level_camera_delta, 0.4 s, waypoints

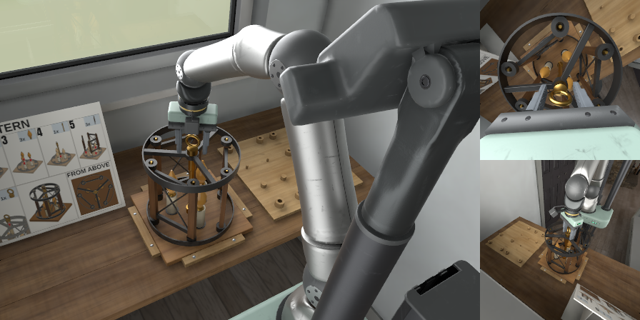R -51 707 815, 0 100 0, 100 0 2, 52. Camera 1719, 6 67 74, 100 -10 0

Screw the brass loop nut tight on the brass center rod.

R500500500500411500500
